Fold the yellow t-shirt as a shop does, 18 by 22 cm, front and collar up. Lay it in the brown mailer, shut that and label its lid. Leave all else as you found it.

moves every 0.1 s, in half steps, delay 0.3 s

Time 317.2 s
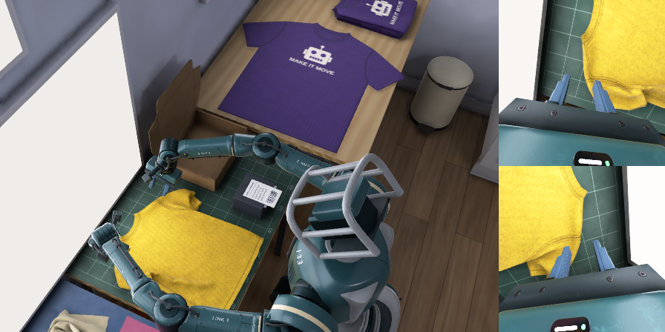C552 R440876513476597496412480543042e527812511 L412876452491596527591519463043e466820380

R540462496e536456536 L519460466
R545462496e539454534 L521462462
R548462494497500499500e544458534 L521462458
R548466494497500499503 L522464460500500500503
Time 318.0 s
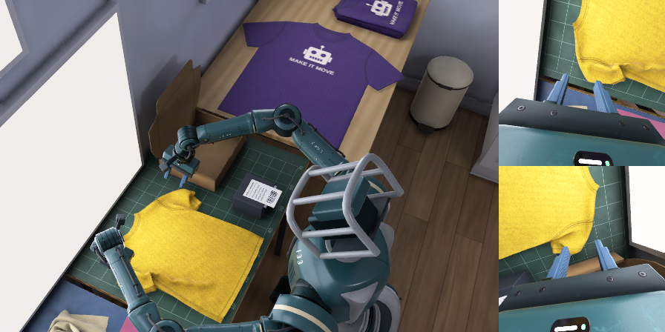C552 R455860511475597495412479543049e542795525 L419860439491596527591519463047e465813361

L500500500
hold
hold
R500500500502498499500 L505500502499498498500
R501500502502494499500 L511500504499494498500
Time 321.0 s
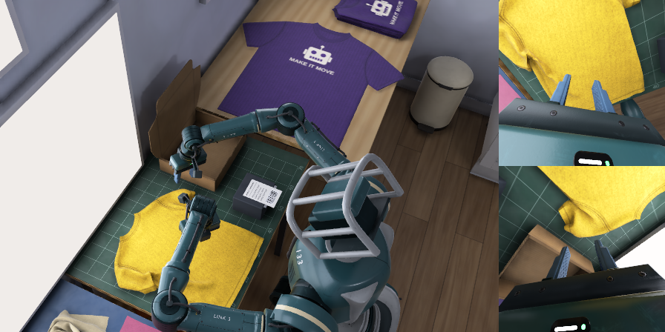C552 R462864517483599502419488442047e544798528 L479862458491599509588504547041e466809380

R506512508506480499500 L585518536497472495500
R506516508505480497500 L588522537497472495500
R506516508505478497497 L586524538499472494500
R506516508506478499500 L580526534499472494500
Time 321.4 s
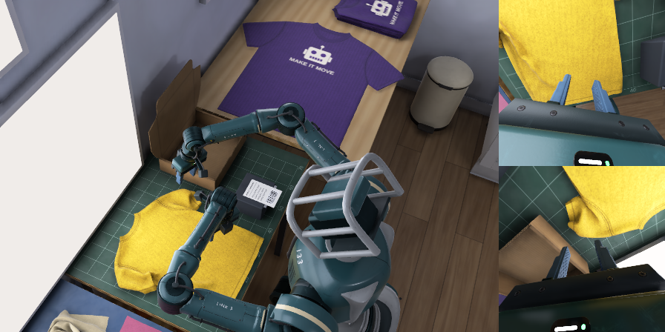C552 R463866519484599504430491429047e545799529 L495864464493600506577502563041e468809392

R504516507506478499500 L576530531497472495500
R503518505504480500500 L565530528497472495500e533514553
R503520505504480498500 L555530524499474494500
R503522505505482497500 L539530516500476496500
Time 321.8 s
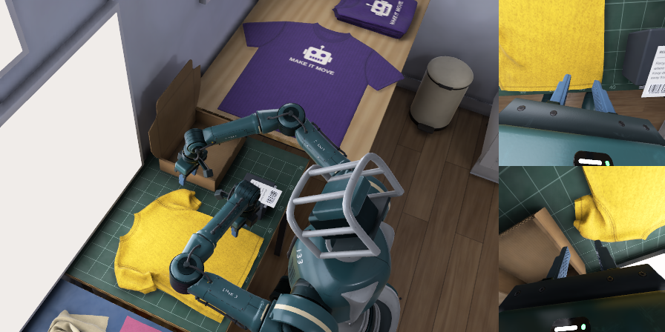C552 R464869521485599505442495418047e545801530 L512869472496600503563500578041e475812406

R502520504504484500500 L525532510498480496500
R501524502503490501500 L516532505499488498500
R501524502e497506499 L508530503
R500526500e494506496 L505528502
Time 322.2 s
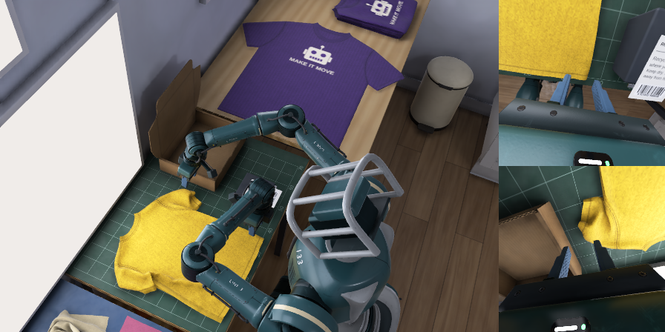C552 R465873522485599507455499411044e546803530 L524875476499600501546500589041e480816415

R500522500 L503526501
R500522500 L503524501
R500518500 L500520500
R502516499 L500516500
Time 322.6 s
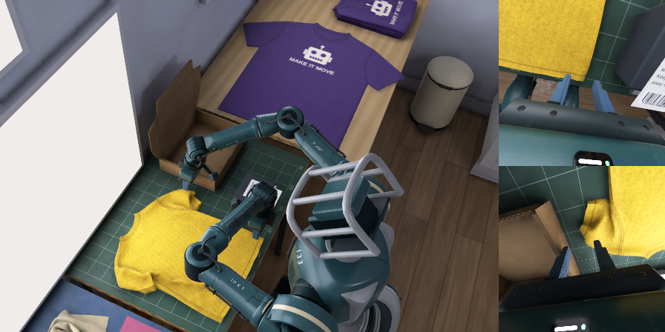C552 R465879522484598507459500409044e545804530 L527882477500600500542500591041e482819417

R500510500 L500512500
R500506500
L500502500
hold
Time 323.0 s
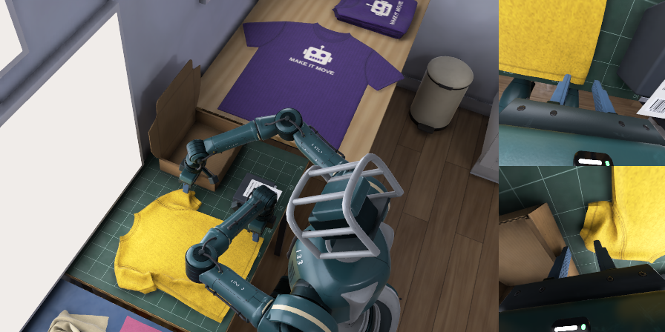C552 R465883522484598507459500409044e545806530 L527886477500600500542500591041e482822417

hold
R500506500 L500506500
R500514500 L500512500
R499520498 L500516500
R499524498 L500518500
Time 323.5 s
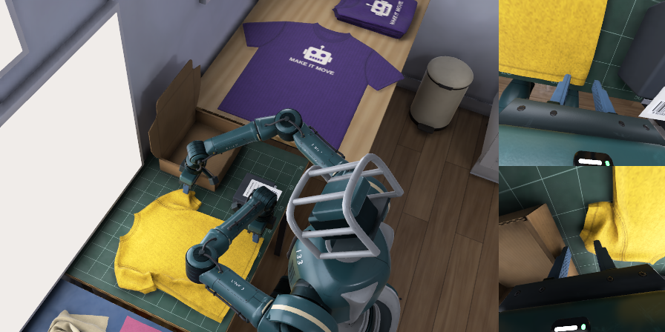C552 R465883522484598507459500409044e545807530 L527887477500600500542500591041e482822417

R498526496 L500520500
R499524498 L500520500
R499520498 L500516500
R499518498 L500512500
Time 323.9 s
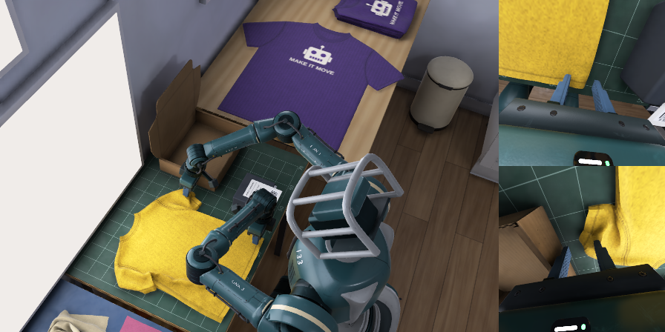C552 R465888522484598507459500409044e544809530 L527891477500600500542500591041e483824417

L500508500
R502510499
hold
hold
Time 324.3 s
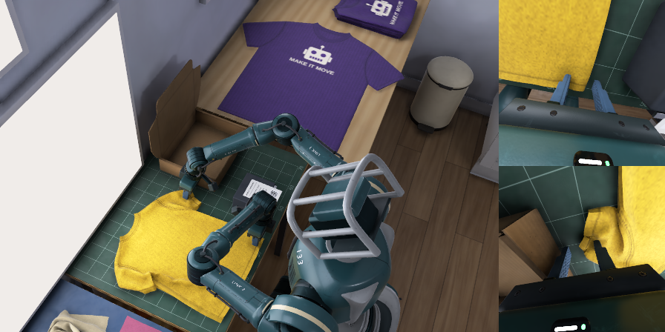C552 R464891521484598507458500409044e543811529 L527893477499600500542500591041e483826417

R500506500 L500506500
R500504500501500497493 L500502500501498497492
R500504496 L499502498
R499504494502500499486 L497502495502500499489
R498504496 L497502495
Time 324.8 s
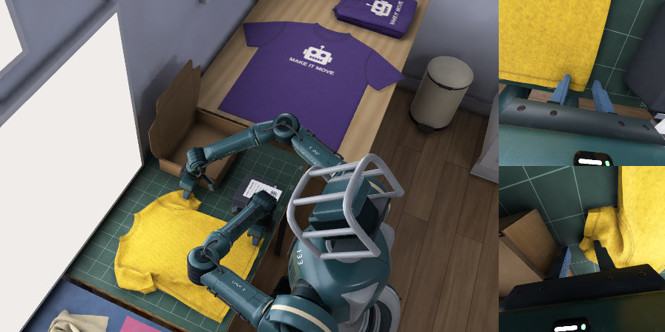C552 R464891521483598507458499409044e543811529 L527893477499600500542501591041e483826418

R498504496502498499492 L497502495500500500491
R497504495 L497502495
R499504494499500498490 L497502495500500500494e496492496
R498504492499500498490 L496502493
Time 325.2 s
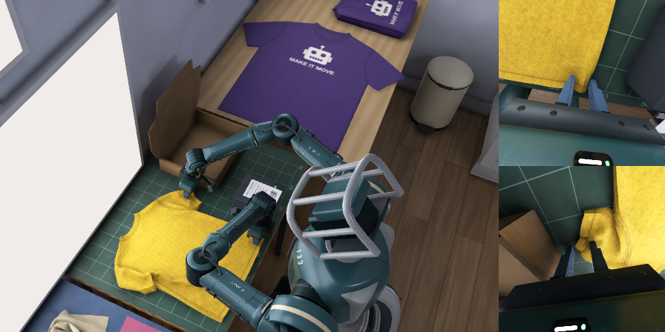C552 R464891520484598507458500409029e542811529 L527893477500600500542500591026e483826417

R497504495502500499495 L496502493500500500495
R497504495 L496502493
R499504494500500500495 L497502495
R498504492 L496502496500500500495
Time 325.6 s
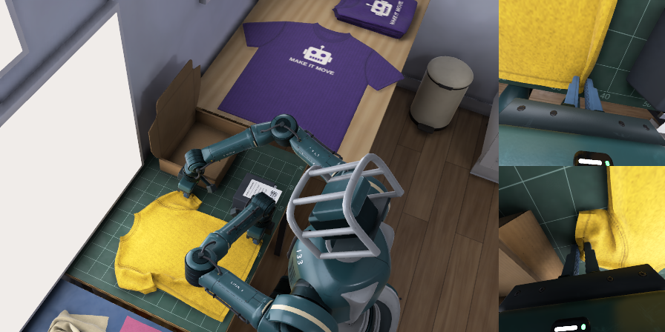C552 R463891519484598507459500409011e542811528 L526893475500600500542500591012e482825416

R497504495 L496502496
R498504496 L497502495
hold
R501504497
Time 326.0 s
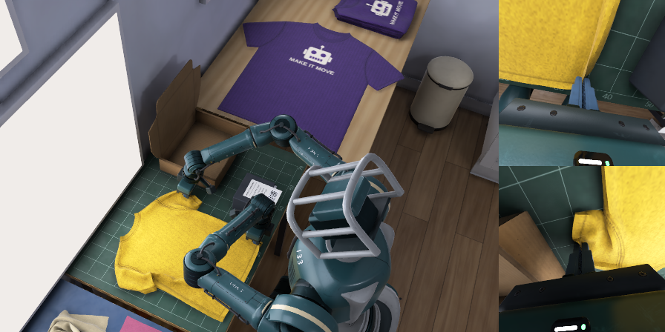C552 R463891518484598507459500409003e541811527 L526893474500600500542500591002e481824415

hold
hold
hold
R498496496 L499500498
R497488495 L499498498
